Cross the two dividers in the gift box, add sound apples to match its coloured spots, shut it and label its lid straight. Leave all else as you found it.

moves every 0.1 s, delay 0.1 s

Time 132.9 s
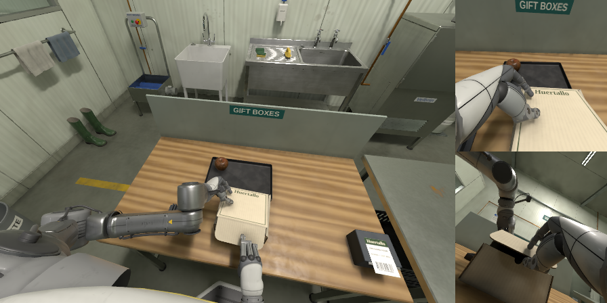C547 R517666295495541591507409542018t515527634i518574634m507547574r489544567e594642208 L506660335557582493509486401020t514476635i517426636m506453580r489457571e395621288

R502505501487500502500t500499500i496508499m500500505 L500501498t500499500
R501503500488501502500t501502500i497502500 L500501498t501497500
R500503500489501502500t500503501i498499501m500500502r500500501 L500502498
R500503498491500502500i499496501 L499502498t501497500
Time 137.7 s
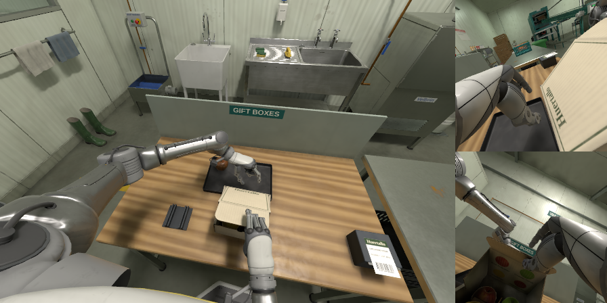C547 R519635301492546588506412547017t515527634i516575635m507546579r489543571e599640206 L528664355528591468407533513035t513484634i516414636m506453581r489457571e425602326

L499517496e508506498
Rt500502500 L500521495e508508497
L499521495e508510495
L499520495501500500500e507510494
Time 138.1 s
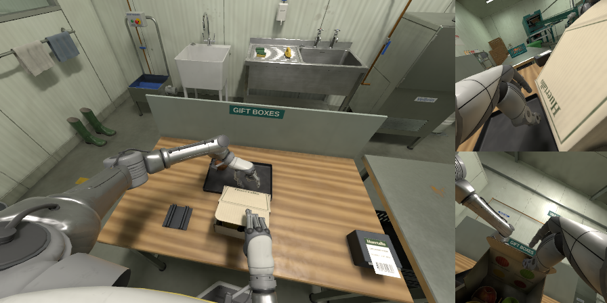C547 R519635301492546588506412547016t515528634i516575635m507546579r489543571e599640206 L528673353527591468407533516035t513484634i516414636m506453581r489457571e428606325

L499513497e506506497
hold
L500500499
L500499499500500500500
Rt500499500
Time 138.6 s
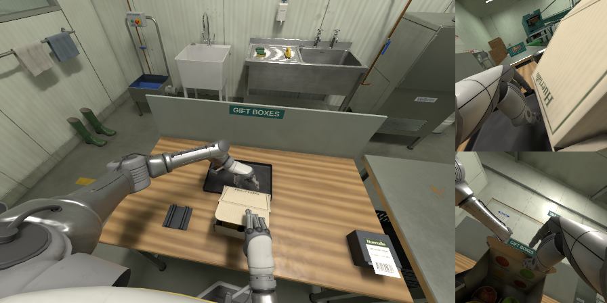C547 R519635301492546588506412547016t515528634i516575635m507546579r489543571e599640206 L528676353527591469407533516035t513484634i516414636m506453581r489457571e429607324

Rt500501500i500501500
R500499498501500500500t501504500i500497500 L499499497
R499499497503500500500t501505500 L499499495
R499500496504500500500t500500499 L499499494
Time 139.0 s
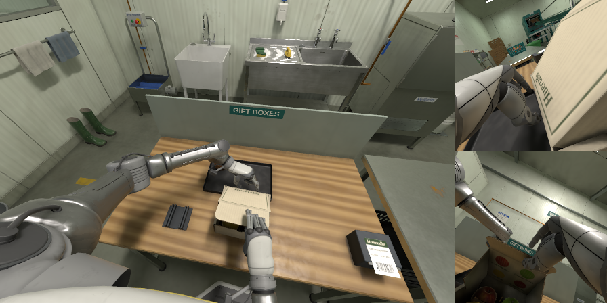C547 R519635301492545589506411546014t515529634i516574635m507546580r489543571e599640206 L528676352527591469407533516035t513484634i516414636m506453581r489457571e429607324

R499500496504500499500t500499500i500496501 L499499493
R499499497503500499500t500498500i500497500 L499499493
R499499497503500499500i500495500 L499499493
R499499496503500500500i500494500 L499499495
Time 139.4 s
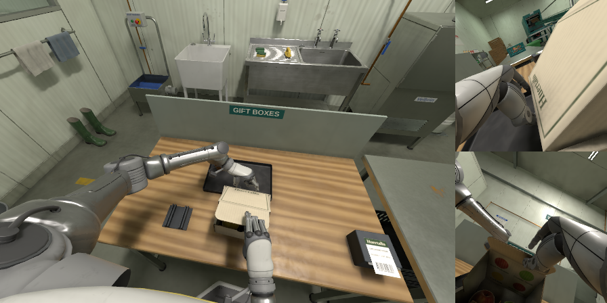C547 R518635300492540591505409541013t515529634i517569635m507546580r489543571e600639207 L527676350527591469407533516035t513485634i516414636m506453581r489457571e427608323

R499499496503500500500
R499499496503500500500i501494500
R500499497504500499500i501494500
R500499497i501494500 Li501500500
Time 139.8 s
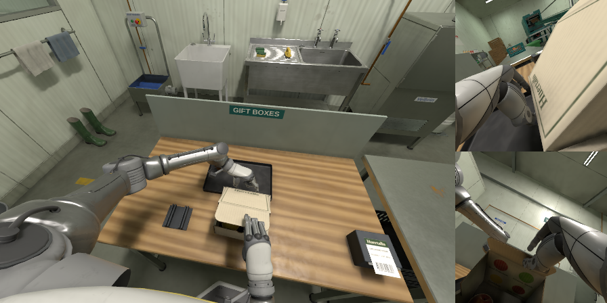C547 R518634299492536593505407536009t515528634i517562636m507547580r489543571e600639208 L527676349527591469407533516035t513485634i516414636m506453581r489457571e426608323

Ri501494500
R499500498t500504500i500497499
Rt501512498i501491497m500500499r500500499
R500501498501500500500t502520495i503483493m500500497r500500497
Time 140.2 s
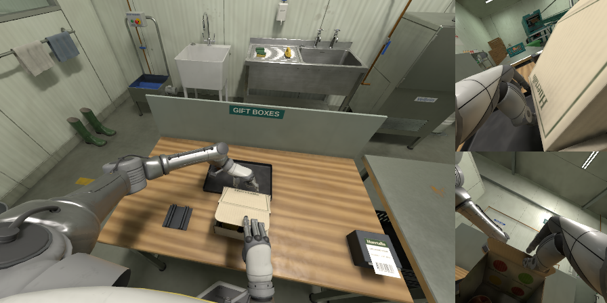C547 R518635299493535593505407536001t515532634i518552635m507547579r489543571e600639208 L527676349527591469407533516035t513485634i516414636m506453581r489457571e426608323

R500502498503500500500t503524492i504482490m500500496
R500505498505500499500t502524492i503482491r500500497 Li500500499
R500507498506500499500t502524492m500500497r500500497
R500509498507500499500t502522493i504480490m500500497r500500497
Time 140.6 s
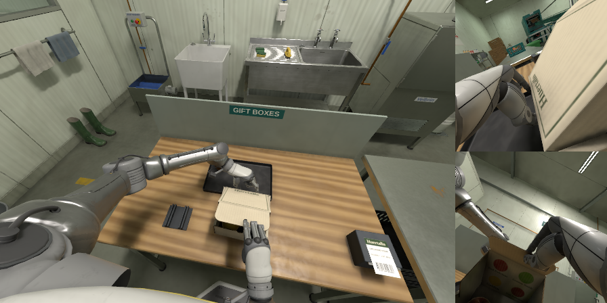C547 R518636298493529595504405530000t516537633i519551634m507547575r489543567e601639210 L527676349527591469407533516035t513485634i516414635m506453581r489457571e426608323

R500510498508500499500t502521493m500500497r500500497
R500511499509500499500t502520493m500500497r500501497
R500512500510500498500t502521492m500500497r500501497 Lt500499500
R500513501510500498500t502521493m500500497r500501497 Li500500501
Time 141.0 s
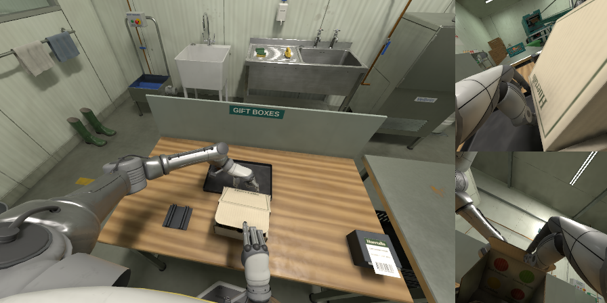C547 R518640298493517598502401517000t516537634i519551634m507547571r489544563e600640214 L527676349527591469407533516035t513485634i516414635m506453581r489457571e427608323

R500514502510500498500t502521492i504480490m500501497r500501498
R501513504510500499500t502521492 Li500502501
R501513504509500499500t502521492m500501499r500502499 Lt500494500i500506500m500500498r500500499
R501512505509500498500t502521492m500501499 Lt501490499i501510499m501500496r500500497
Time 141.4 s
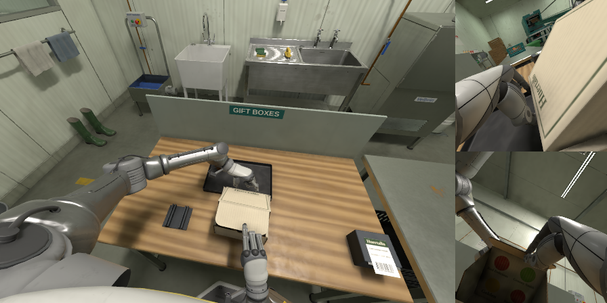C547 R518645298493502600501400502000t516537634i519550634m507548568r489545561e598641219 L527676350527591469407533516034t513484634i516415636m506453580r489457571e426608323

R501511506508500498500t502521492 Lt501492499i501507499
R501509506507500499500t502521492 Lt500497500i501502500m500500497r500500497
R501507505506500499500t502522492 Lt499500500i500498500m500500497r500500497
R501505504504501499500t502522492 Lt499502500i500497500m500500497
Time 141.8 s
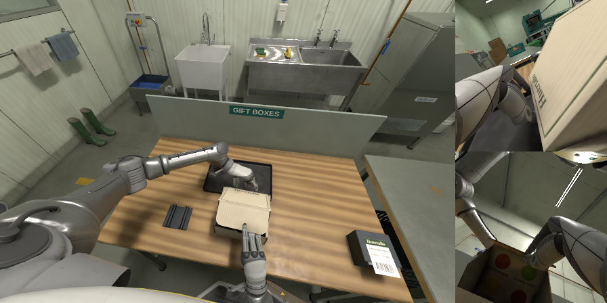C547 R518648300492492599499400492000t516537634i519550634m507549568r489547560e596641223 L527676350527591469407533516027t514480634i517420635m507453576r489457567e426608323

Rt502522492 Li500497500r500499498
Rt502522492 Lt499502500i500497500m500500501r500499500
R500500502499500500500t502522492 Li500497500r500500502
Rt501520493i503482491 Lt499503500i500497500m500500502
R500502502t500509498i501492497 Lm500500502r500500502
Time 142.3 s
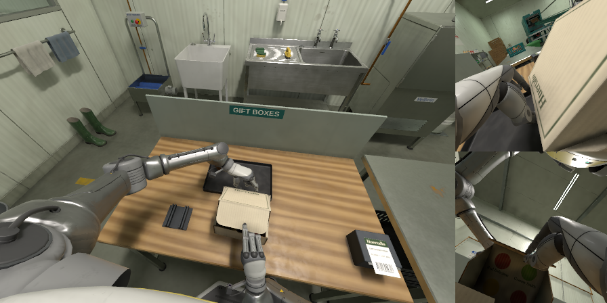C547 R518649300492489599499401489000t516537634i519550634m507549568r489547560e595642225 L527676350527591469407533516029t513481634i516418635m507453575r489456567e426608323

R500504502t500499500i499500500 Lm500500502r500500502
R500505502 L499500498m500500502
R500506502498501500500i500501500
R500506502t500501499 Li500498500r500500501
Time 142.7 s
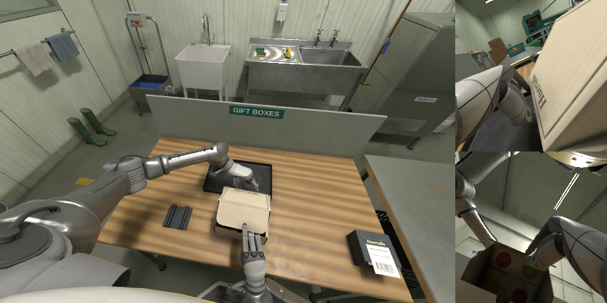C547 R518650300493489599499401489000t516534634i518552635m507549568r489547560e594642225 L527676349527591469407533516030t513481634i516416635m507453578r489456569e426608323

R500506502497500500500t500500499i500501500 Lm500500501
R500506502495500501500t500497499i499508500m500499502r500499502
R500506502493500501500t499494500i497521501m500499506r500498505
R500506502491500501500t498490500i497527498m500498508r500497507
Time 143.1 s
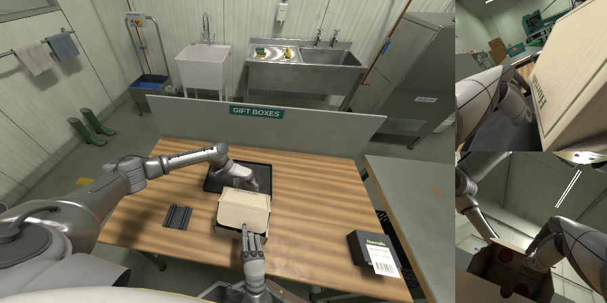C547 R518653301493494600499400494005t515531634i518556635m507548569r489546561e593642224 L527676349527591469407533516031t513481634i516415635m507453579r489456570e426608323

R500506501489500501500t499492500i498528497m500499507r500498507
R500506501487500502500t500497500i499518497m500500505r500499505
R501506501485500502500t500501500m500501504r500500503
R501506501484500502500t501503500i500500501r500500502
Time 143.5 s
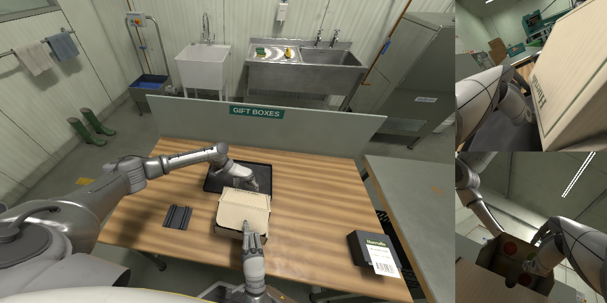C547 R518657302493511599501401511028t514523634i516588632m507547578r489543570e595642219 L527676349527591469407534516031t513481634i516415635m507453579r489456570e426608323

R501505501483500502500i500494502
R500505501483500502500t500503500i500491503m500500501
R500505501483500503500i500488502
R500505501484500503500t500502500i501488501
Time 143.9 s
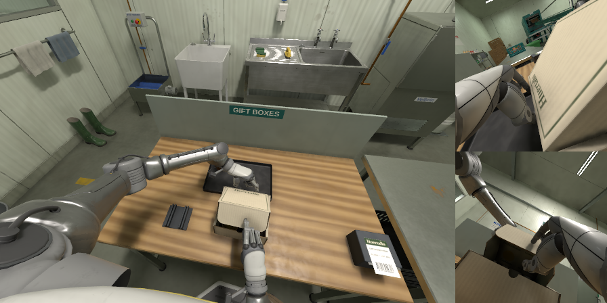C547 R518660302492534594504406535023t515526634i515585634m507547580r489543571e597641213 L527676349527591469407533516031t513481634i516415635m507453579r489456570e426608323

R500503501485500502500i501489500
R500502501487500501500i501491500
R500501501488500501500
R500501502490500502500
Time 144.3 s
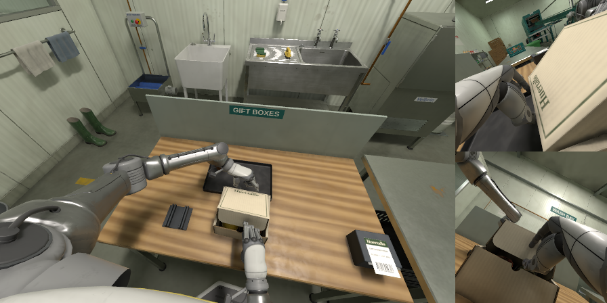C547 R518662302491553585507416553015t515527634i516571635m507547580r489543571e597641208 L527676349527591469407533516031t513481634i516415635m507453579r489456570e426608323

R501501501492500502500i500500501
Ri500502501
R500500500i500503501
R499500500500500500500i499504501
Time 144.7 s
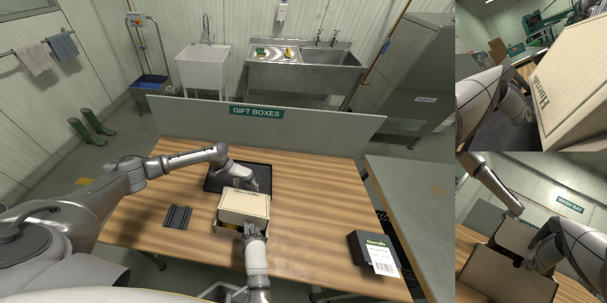C547 R519663303490560579508421561014t515528634i517569635m507547580r489543571e597640206 L527676349527591469407533516031t513481634i516415635m507453579r489456570e426608323

Ri499505501
Ri499506500
R500499500
R500500500i499506500
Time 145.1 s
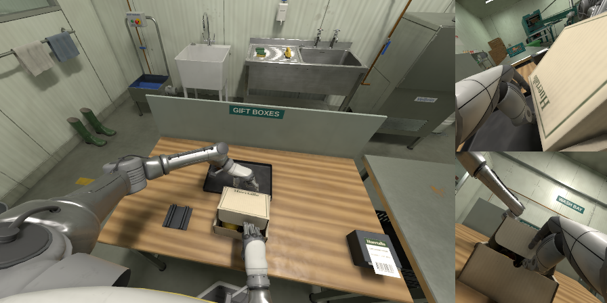C547 R519663303490560579508421561015t515528634i517571635m507547580r489543571e597640206 L527676349527591469407533516031t513482634i516415635m507453579r489456570e426608323

R500502499i499506501
R499505498i499506501
R499507496i499505501
R499509495
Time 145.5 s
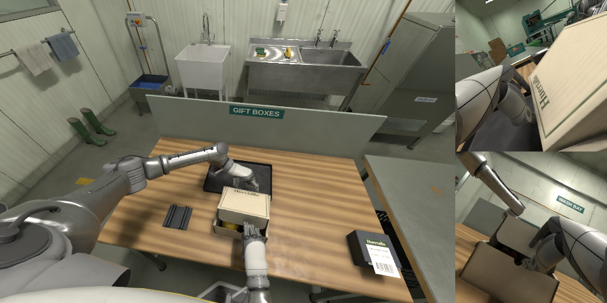C547 R518665302490560579508421561017t515528634i516576635m507547580r489543571e597641206 L527676349527591469407533516031t513482634i516415635m507453579r489456570e426608323

R499510495
R499510496i500501500
R499508496i500500501
R499506497i500499500
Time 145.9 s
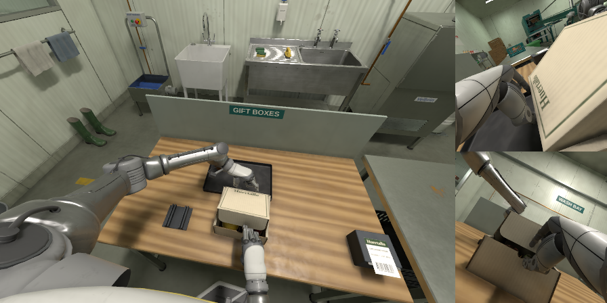C547 R518669300490560579508421561018t515528634i516577636m507547580r489543571e596641205 L527676349527591469407533516031t513482634i516415635m507453579r489456570e426608323

hold
Ri500498499
hold
Ri500499500
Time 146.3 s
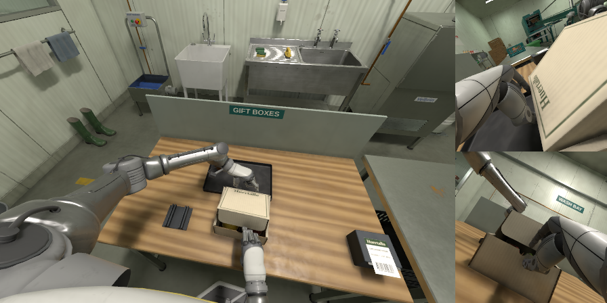C547 R518670300490560579508421561017t515528634i516574635m507547580r489543571e596641205 L527676349527591469407533516031t513482634i516415635m507453579r489456570e426608323

hold
Ri500499500 L500497500
L501490503
L501483505
L500477504t500502500m500500502r500500502
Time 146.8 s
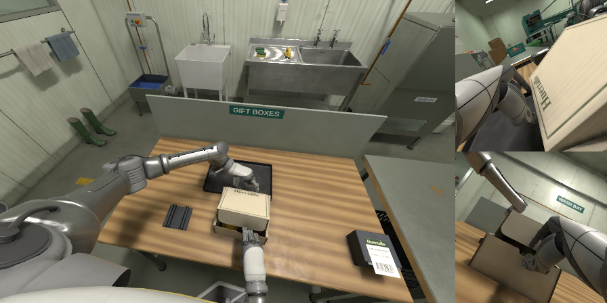C547 R518670300490560579508421561016t515528634i516573635m507547580r489543571e596641205 L527674350527591469407533516033t513483634i516415635m507453579r489456570e426606324

L499472500
L499465493e485483507
L498462484e479481506
L496464474e475482502
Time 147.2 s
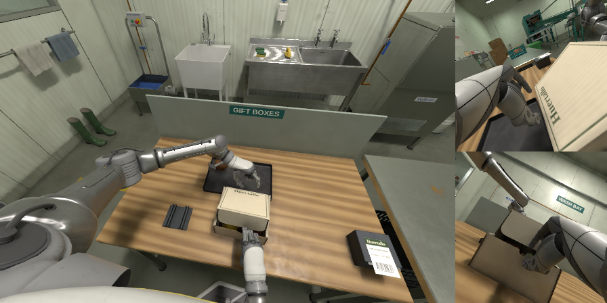C547 R518670300490560579508421561016t515528634i516573635m507547580r489543571e596641205 L527661349527591469407533516035t513485634i516415635m507453580r489456572e419599326

Ri499501501 L494469467e474486498
L493473467e476487497
L494481468
L495489471
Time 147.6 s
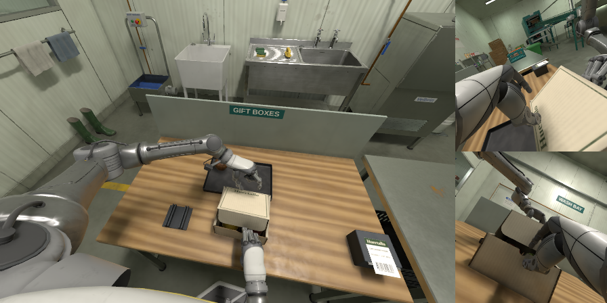C547 R518670300490560579508421561016t515528634i516573636m507547580r489543571e596641206 L525650339527591470407533516035t513485634i516415635m507453580r489456572e411595326

L495496474
L496500479
L497503485
Ri500502499 L498506489
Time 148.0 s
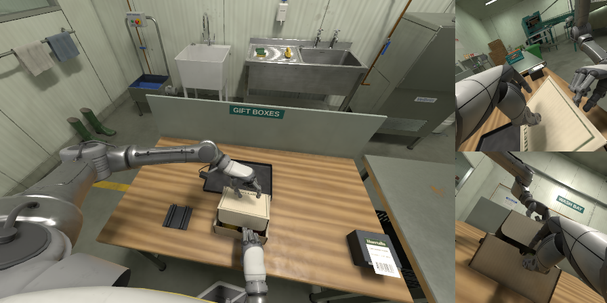C547 R518670300490560579508421561016t515528634i516573636m507547580r489543571e597641206 L523648328527591469407533516035t513485634i516415635m507453580r489456572e405594323

L499506492
hold
L500500498
Ri499503501
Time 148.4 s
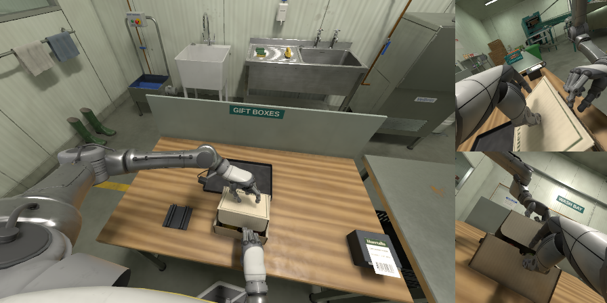C547 R518670300490560579508421561016t515528634i516573635m507547580r489543571e596641206 L522650325527591469407533516035t513485634i516415635m507453580r489456572e404595322

Ri499504501 Li500499501
L500500497
R501500500 L500502496
R501501501 L499504494501500499500t500500501
R501502502 L499505493502500499500
R500502501i500504501 L499504493
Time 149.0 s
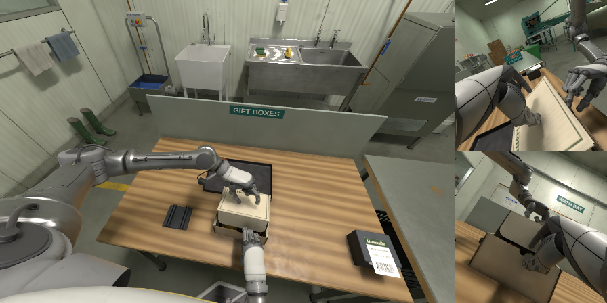C547 R518670300490560579508421561016t515528634i516573635m507547580r489543571e596641206 L522651324528591470407534517035t513485634i516414636m507453580r489456572e404596321

R500502500 L499504492502500500500
R500501499 L499505492
R500500498i499504501 L499505492502499499500
R500500496i499505501 L499504493
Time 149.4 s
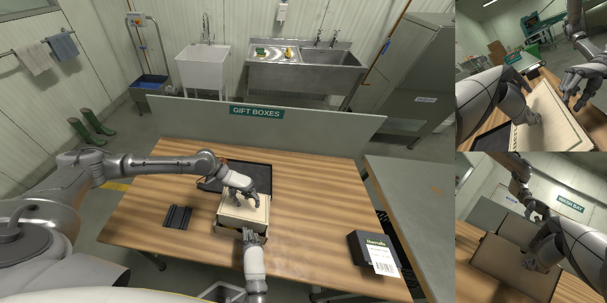C547 R518671301490560579508421561016t515528634i517573635m507547580r489543571e596641206 L521653322528592472407533518035t513484635i516414636m507453580r489456572e402597320

R499500495 L499504494501500500500
R499499496 L499503496501500500500t500500499
R500499498 Lt500501499
hold
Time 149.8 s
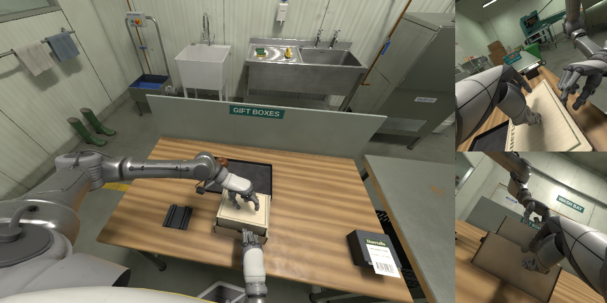C547 R518671299490560579508421561017t515528634i516574636m507547580r489543571e596641205 L521654320528592474408533518034t513484634i516414636m507453580r489456572e402597319

hold
R502497490 L500500498
R505494482i499503500 L500501496501500500500
R514490482 L499505491503500499500
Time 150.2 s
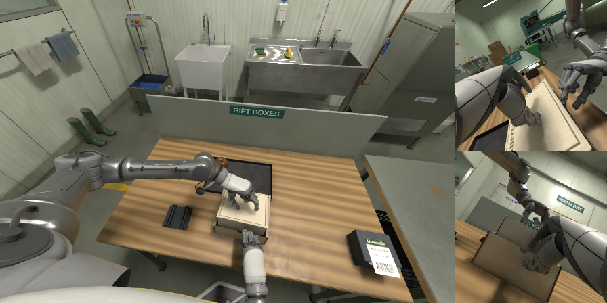C547 R518670297490560579508421561018t515528634i516576636m507547580r489543571e598640202 L521654320529592474408534518034t513484633i516414636m507453580r489456572e402597319

R525487488500500500500i500498499 L498510488504500499500t500502501e495505493
R538483493i500497499 L497512488504500499500e495505493
R546481496500501500500 L498511490504500499500
R550480499501504500500i500499500 L499511491504500499500
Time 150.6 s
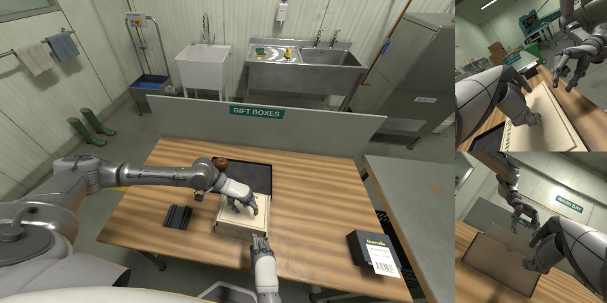C547 R530665293490561579508421561017t515528634i516575635m507547580r489543571e611633198 L520658317530593479408534520035t513484634i516414636m507453580r489456572e400600316

R551480501502507500500 L499510492504500499500
R548482501503508501500 L498509493503500499500
R542484502503508501500e520483495 L498508495502499499500
R533487502502507500500e514487497 L499507496
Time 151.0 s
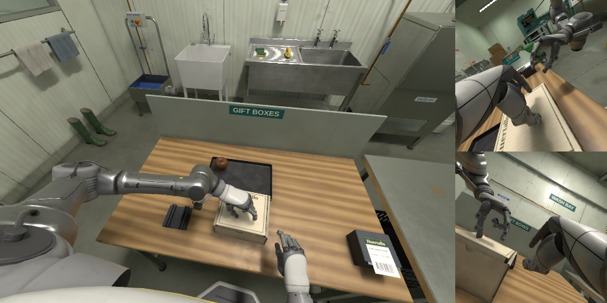C547 R551657293496559581514420559017t515528634i516574635m507547580r489543571e622623194 L519662314531594484408534522035t513485634i516414636m507453580r489456572e399603313

R524490502502506500500e509491497 L500507497501500500500
R513494501 L500506498t500501499
L499505498
L499503498
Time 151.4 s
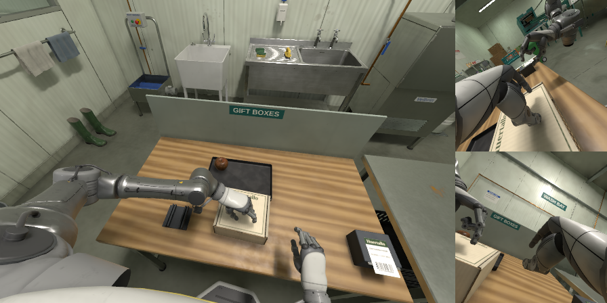C547 R560653294501557582518419556017t515528634i516574635m507547580r489543571e625621193 L519665313531594485408533522036t513485634i516414636m507453580r489456572e399604312

hold
L500500499
Lt500501501
R501500498 L500498499
R508502495500501498500 L497490500
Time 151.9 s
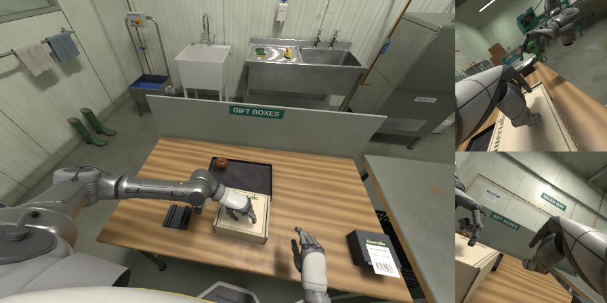C547 R560653294501557582518419556017t515528634i516574635m507547580r489543571e625621193 L519666313530594485408533522035t513485634i516414636m507453580r489456572e399604312

R518504491501502497500 L494480501500499499500
R528506486502502495500 L487472504498496498500t500499500
R536508482502503494500 L480469509495491498500
R541510481502503494500 L469473516493487497500
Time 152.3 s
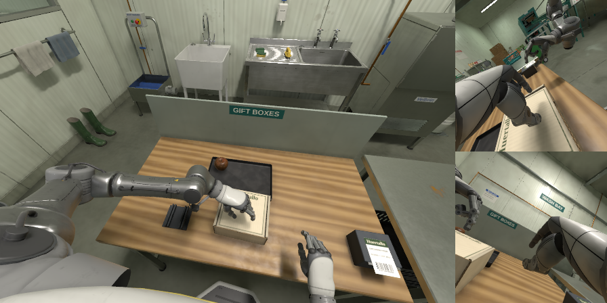C547 R569656290506556583515418555017t515528634i516574635m507547580r489543571e630615190 L515657315533593484408535518036t513485634i516414636m507453580r489456572e392599311

R544511480502503494500 L460479522492485496500
R546512480502503494500e517476494 L453485523491484496500
R546512480501503495500e515478495 L451488521491483496500
R547512481501503496500e513479495 L449490517491483496500
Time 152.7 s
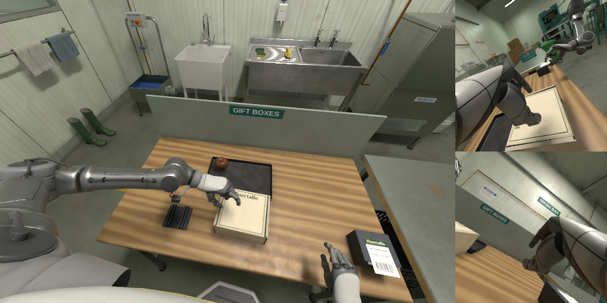C547 R588660282513553584510415552017t515528634i516574635m507547580r489543571e637604187 L499649324541589482409540493035t513485634i516414636m507453581r489456572e376586303

R547512481500503497500e511480495 L448491513492483496500
R547512480500503498500e510481496 L447492511493484497500
R547512480500503498500 L447493510493486497500
R547512480 L449493510495489497500
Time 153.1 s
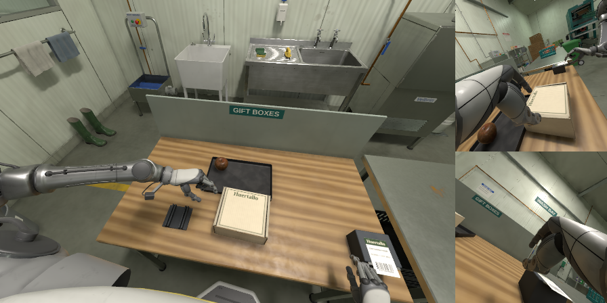C547 R608665274518552584509414551017t515528634i516574635m507547580r489543571e641596185 L478645330550585483416543467035t513485634i516414636m507453581r489456572e363576287

R546511481500502499500 L454493509496492498500
R543510482500502499500 L463495507498495499500
R539510483499503499500 L474496505499497499500
R531508487 L486498503
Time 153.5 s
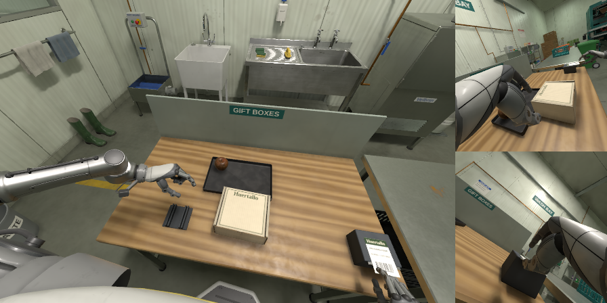C547 R625669268520551584508414550017t515528634i516574635m507547580r489543571e643592184 L462642333554583485421543457035t513485634i516414636m507453581r489456572e359574278

R522505490 L495499500499500500500
R511502495
R503501498 L500500499
L500500499
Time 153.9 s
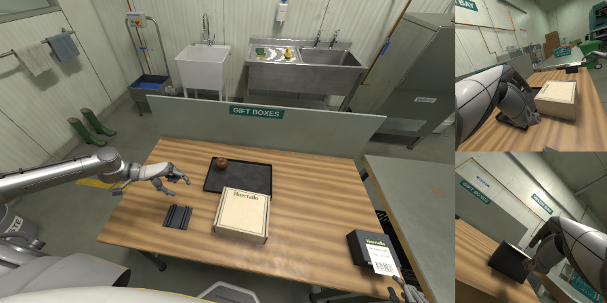C547 R635672264521552583509415551017t515528634i516574635m507547580r489543571e644591184 L458642334554582485422543455035t513485634i516414636m507453581r489456572e358574275

R499499499
hold
hold
hold
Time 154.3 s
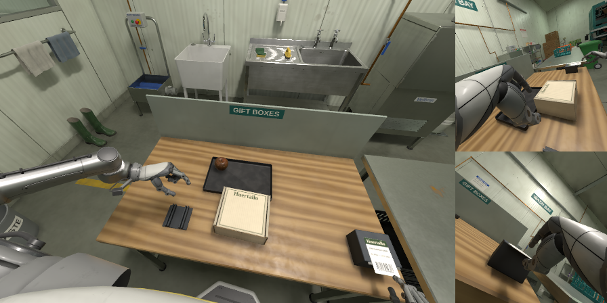C547 R635672263522552583509415551017t515528634i516574635m507547580r489543571e644591184 L458642334554583485422543455035t513485634i516414636m507453581r489456572e358574275

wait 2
R501502505
R502504512
R502504515
R502503513
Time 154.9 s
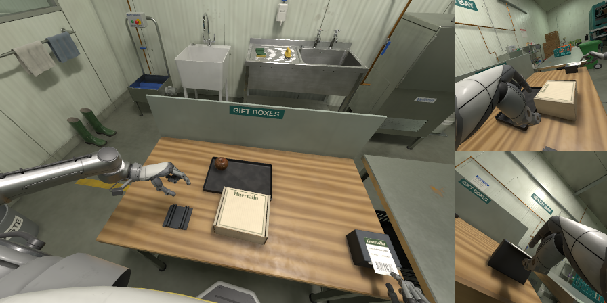C547 R635673267522552583509414551017t515528634i516574635m507547580r489543571e644592185 L458642334554583485422543455035t513485634i516414636m507453581r489456572e358574276

R502502512
R501501511
R501500507
hold
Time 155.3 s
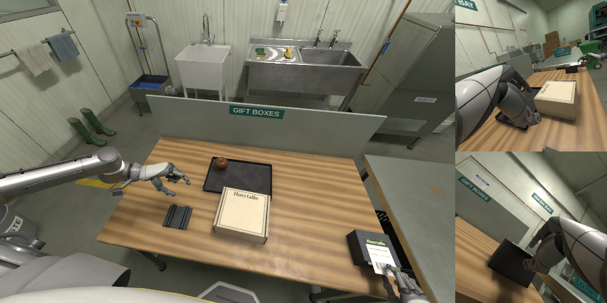C547 R636674272522552583509415551017t515528634i516574635m507547580r489543571e643594188 L458642334554583485422543455035t513485634i516414636m507453581r489456572e358574275

R500499499
hold
Rt500501500i500499500
Rt500504500i500496500
hold
Rt500504500i500495500
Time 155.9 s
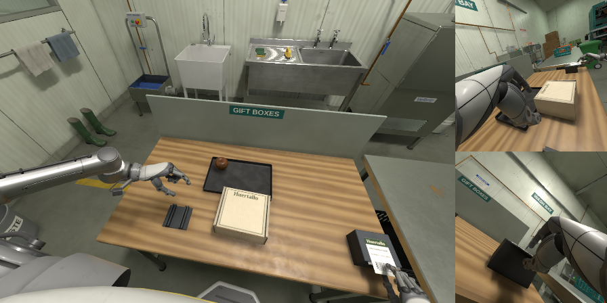C547 R636674272522552583509415551013t515530634i516572635m507547580r489543571e643594188 L458642334554583485422543455035t513485634i516414636m507453581r489456572e358574275

R500499499501500500500t500503500i500495500
Rt500503500i500495500
Rt501503500i501495500
Rt501503500i501495500
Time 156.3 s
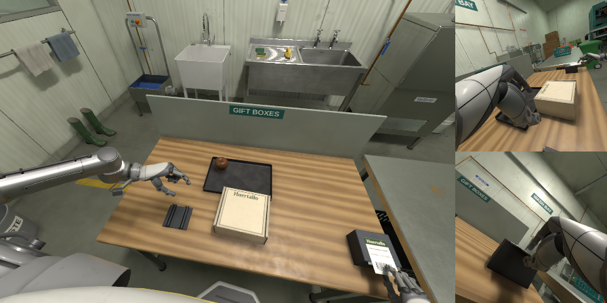C547 R636674272522551583509414550006t516534634i517566635m507547580r489543571e643594188 L458642334554583485422543455035t513485634i516414636m507453581r489456572e358574275

Rt501503500i501495500
Rt500503500i500495500
Rt500503500i500495500
Rt500503500i500495500
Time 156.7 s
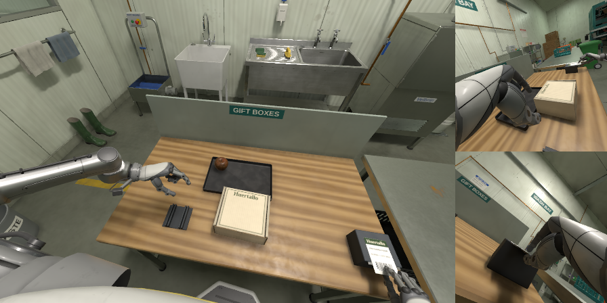C547 R636674272522551583509414551000t516538634i517560636m507547580r489543571e643594188 L458642334554583485422543455035t513485634i516414636m507453581r489456572e358574275

Rt501504501i501495500
Ri500498500
Rt500502499i501496499
Rt501507497i502491497m500500498r500500499
